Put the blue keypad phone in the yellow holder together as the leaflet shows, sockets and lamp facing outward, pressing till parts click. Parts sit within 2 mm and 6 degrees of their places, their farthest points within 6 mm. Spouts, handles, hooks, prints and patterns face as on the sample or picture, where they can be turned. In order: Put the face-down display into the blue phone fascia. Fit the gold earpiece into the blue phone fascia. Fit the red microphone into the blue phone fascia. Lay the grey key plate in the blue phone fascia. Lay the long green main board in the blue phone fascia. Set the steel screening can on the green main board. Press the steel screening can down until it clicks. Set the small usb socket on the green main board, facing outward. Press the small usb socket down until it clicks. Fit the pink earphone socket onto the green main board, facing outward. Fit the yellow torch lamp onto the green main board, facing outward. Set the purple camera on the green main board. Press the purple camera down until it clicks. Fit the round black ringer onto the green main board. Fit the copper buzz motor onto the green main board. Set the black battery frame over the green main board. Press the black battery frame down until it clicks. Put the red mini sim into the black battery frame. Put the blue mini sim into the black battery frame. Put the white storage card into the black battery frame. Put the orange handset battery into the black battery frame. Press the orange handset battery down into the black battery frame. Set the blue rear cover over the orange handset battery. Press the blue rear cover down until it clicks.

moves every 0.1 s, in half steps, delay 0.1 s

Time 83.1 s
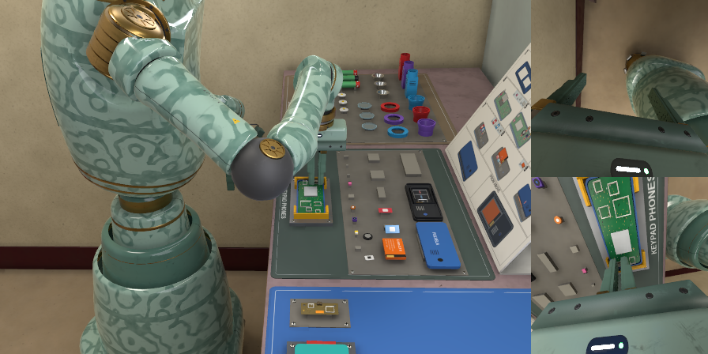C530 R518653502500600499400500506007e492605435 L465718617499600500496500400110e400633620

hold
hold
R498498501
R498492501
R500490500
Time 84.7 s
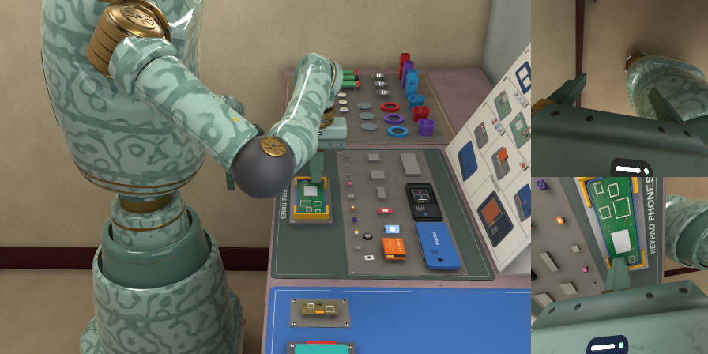C530 R518652502500600499400500506000e492605435 L465718617499600500496500400110e400633620

R498514501
R498520501
R498522501
R497524500
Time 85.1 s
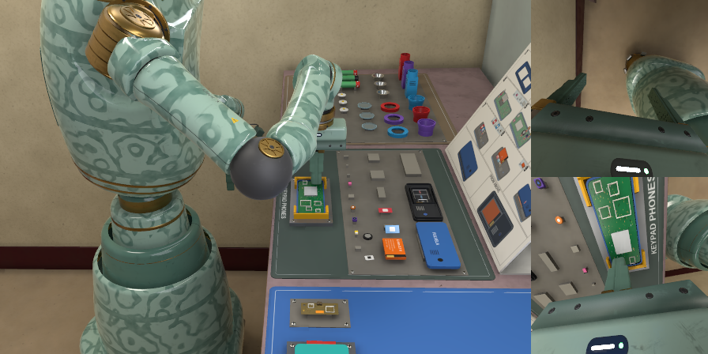C530 R518652502501600499400501506000e492605435 L465718617499600500496500400110e400633620

R497526500
hold
R499526498
hold
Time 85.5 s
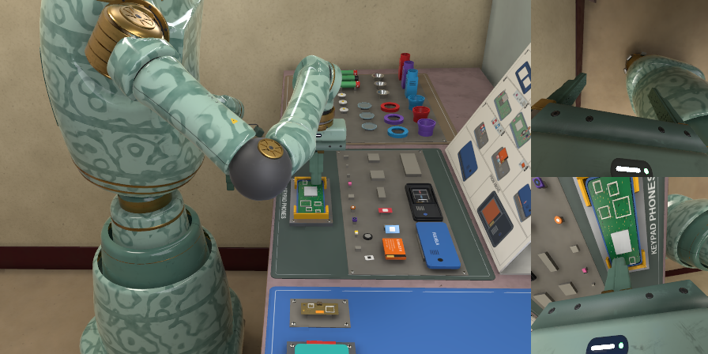C530 R518652502501600499400501506000e492605435 L465718617499600500496500400110e400633620

hold
R499508498
R500492500
R500478500
R504466499500500500517
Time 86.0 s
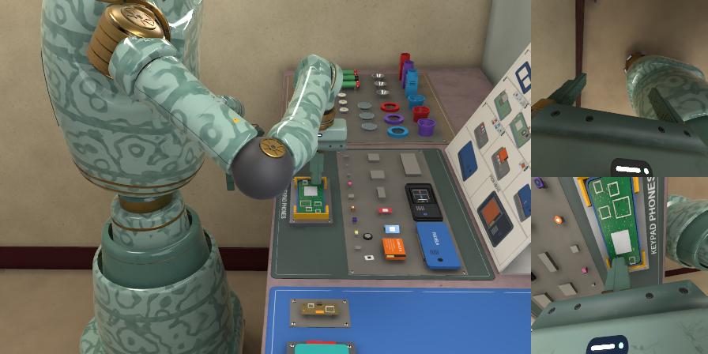C530 R518652502500600499400500506000e492605435 L466718617499600500496500400110e399633620

R527466500
R552472499
R564488500
R564504500
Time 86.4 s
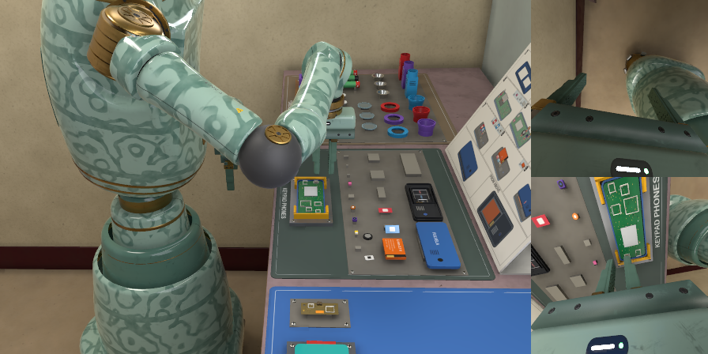C530 R523646502500600499400500506017e496600436 L465718617499600500496500400110e399633620

R552520499e505522524
R533530501
R516528501
R504520499
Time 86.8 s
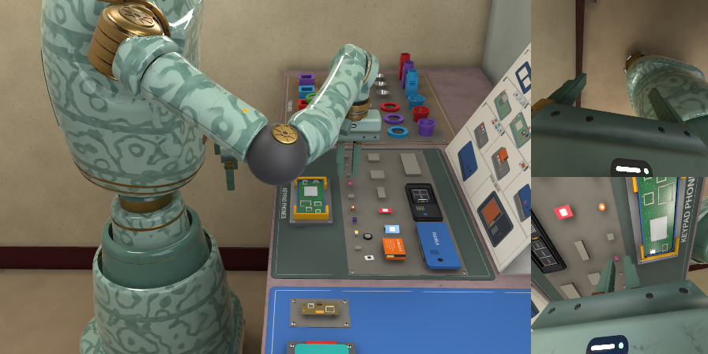C530 R534649502499600499400499506017e497603441 L466718617499600500496500400110e400633620

R500512500
hold
hold
hold
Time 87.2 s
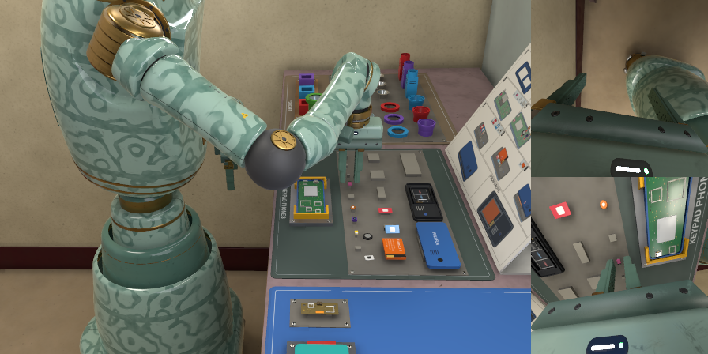C530 R535652502500600499400500506017e497605441 L466718617499600500496500400110e400633620

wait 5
R500502500
R503506500
R501508502
R501508502
R498506501
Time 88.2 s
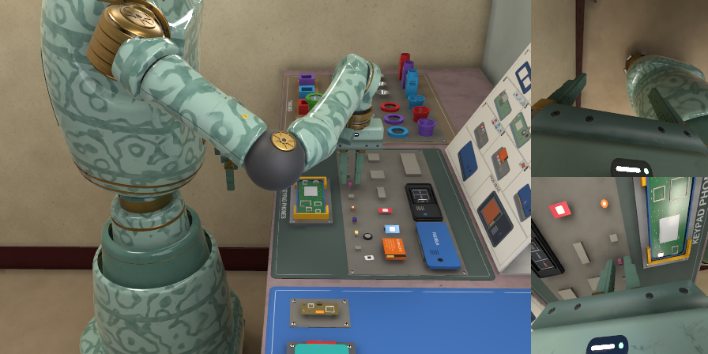C530 R535653502500600499400500506017e496606442 L466718617499600500496500400110e400633620

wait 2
R500500500
hold
R500500500500500500489
hold
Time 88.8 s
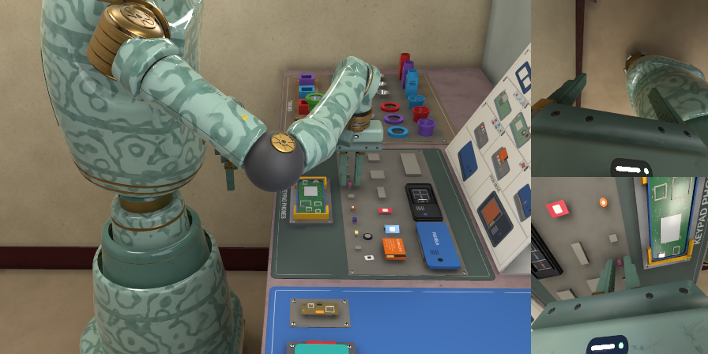C530 R535654502500600499400500506017e496606442 L465718617499600500496500400110e400633620

hold
hold
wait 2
R499494498
R497488500
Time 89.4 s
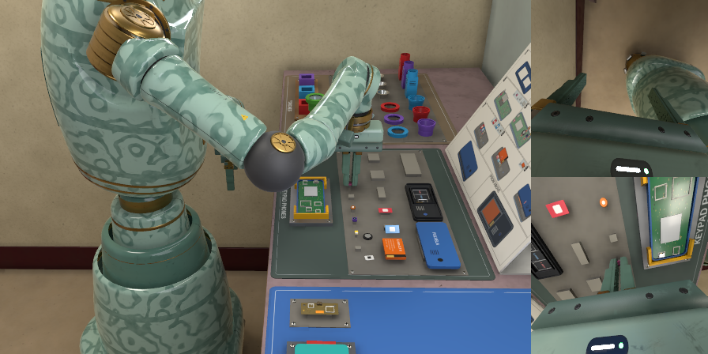C530 R535654502500600499400500506006e496606442 L465718617499600500496500400110e400633620

R494478499
R486470501
R463464500
R436466500
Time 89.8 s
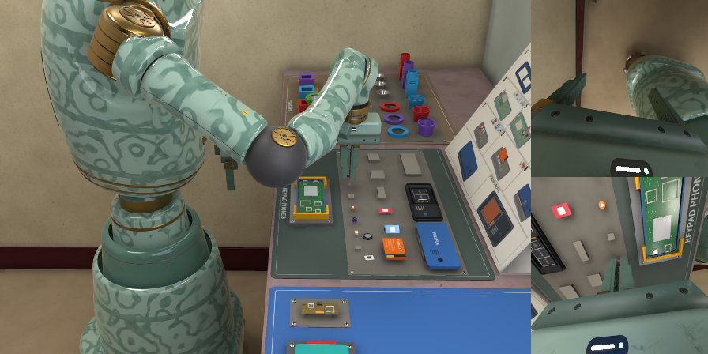C530 R533649502500600499400500506006e497603441 L466718617499600500496500400110e400633620

R420478499
R417496499e482500476
R430512499
R448522501
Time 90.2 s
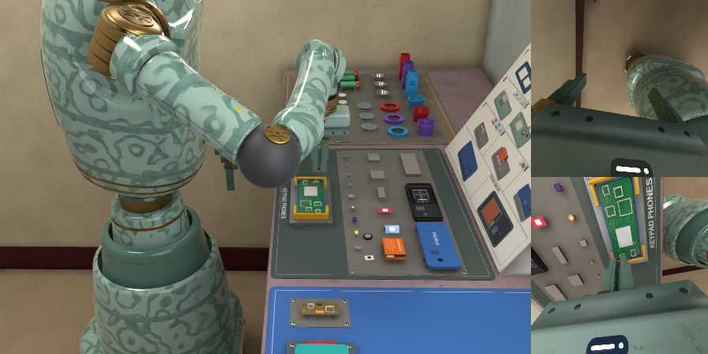C530 R517646502501600499400501506006e495600435 L465718617499600500496500400110e400633620

R471526501
R490522500
R497514500
hold
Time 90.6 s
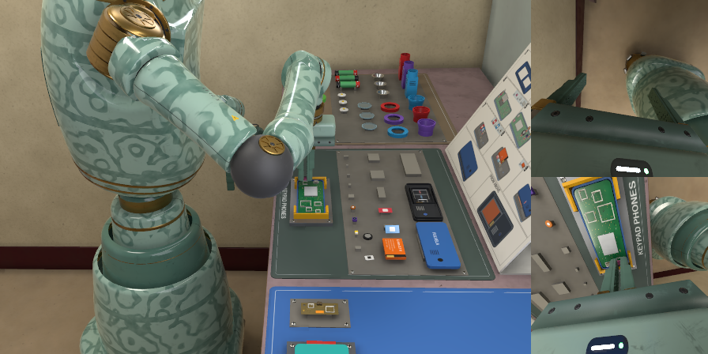C530 R512651502500600499400500506006e492603434 L465718617499600500496500400110e400633620

hold
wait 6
R500502500
R500504500
R500508500
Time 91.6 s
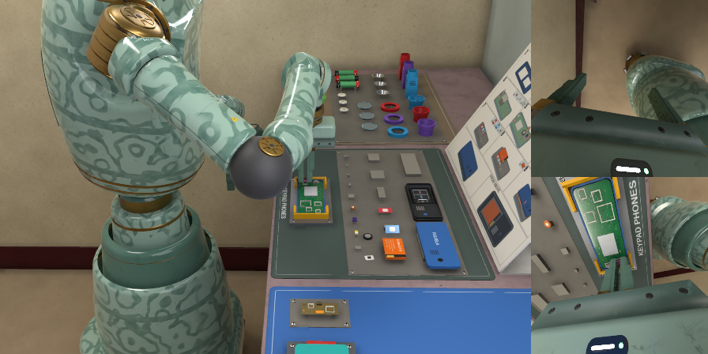C530 R512651502500600499400500506006e492604434 L465718617499600500496500400110e400633620

R498510501
hold
R498504501500498500500
hold
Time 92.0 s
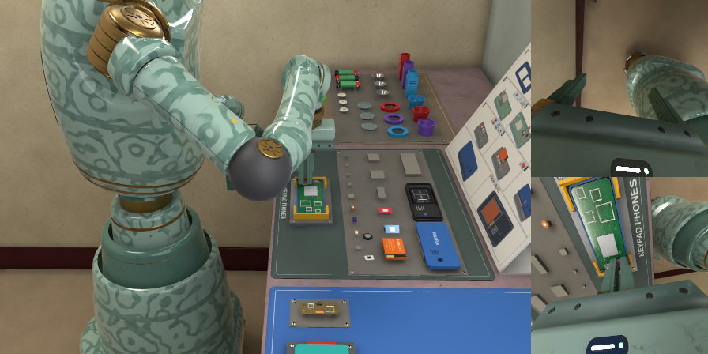C530 R512653502500600499400500506006e491605434 L465718617499600500496500400110e400633620

hold
hold
R500500500500500500510
R500500500500500500504
R497498500
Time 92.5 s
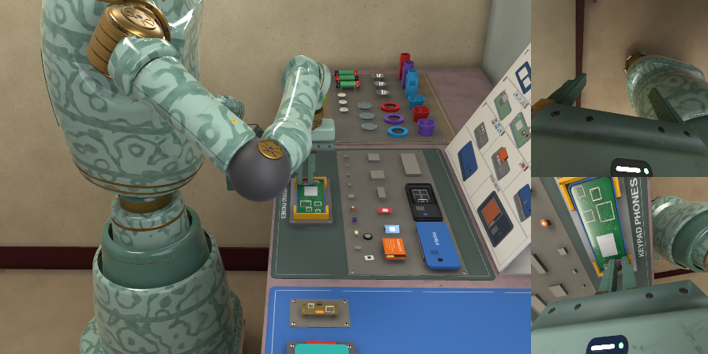C530 R513653502500600499400500505015e491605434 L465718617499600500496500400110e400633620

R497494500
R500484497
R502474493
R512468476500502500508
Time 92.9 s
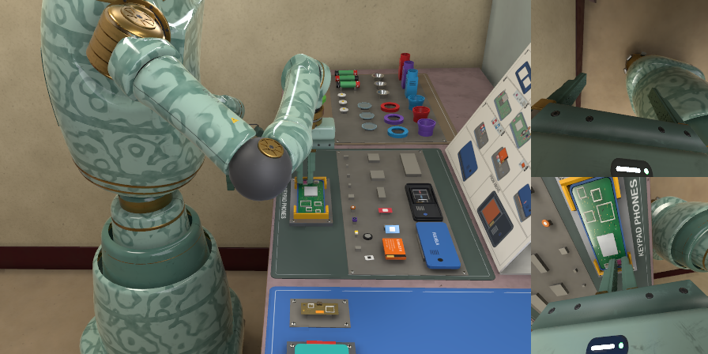C530 R513650502500600499400500505009e492603433 L466718617499600500496500400110e400633620

R526472448
R536480424
R542488412e456488453
R544494408e454494457
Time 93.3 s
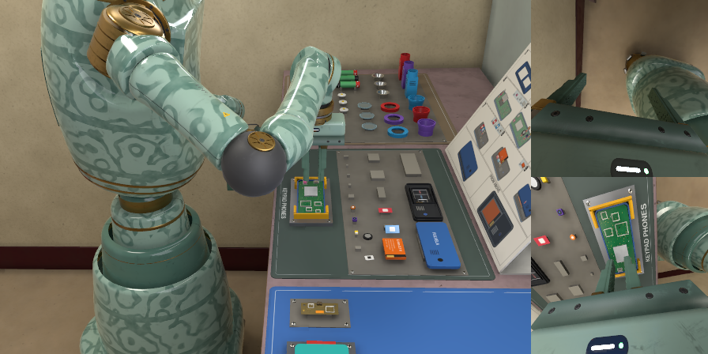C530 R517646493500600499400500506017e488599427 L465718617499600500496500400110e400633620

R544500408
R544506411
R542510415
R534516428
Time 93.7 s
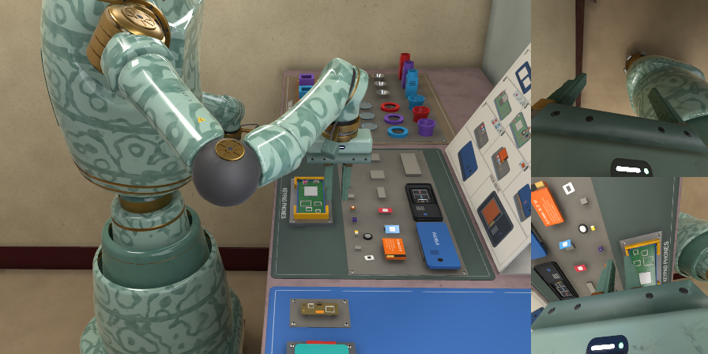C530 R527646471499600499400500506017e478597418 L466718617499600500496500400110e400633620

R527520443
R517522465
R508522484
R502518496
